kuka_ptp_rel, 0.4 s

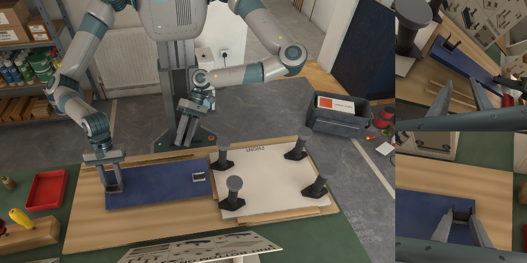R joints 41 37 -45 94 41 -84 -143, 693 -299 936, 35 0 -94, 1 -100 0, 39. L joints 68 27 -103 122 15 -67 -31, 564 -28 989, 60 -40 -70, 37 -64 68, 44. Torso joints 875. Base. Camera 1227 -32 1749, -68 7 -73, 13 99 -3

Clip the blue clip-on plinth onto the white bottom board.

R: PTP_REL {A1 3.60, A2 -2.07, A3 -0.52, A4 -5.58, A5 3.81, A6 -3.83, A7 -2.79}
R: GRIP(0.3)
L: PTP_REL {A1 -9.20, A2 -5.10, A3 6.71, A4 -5.36, A5 -8.71, A6 0.72, A7 11.91}
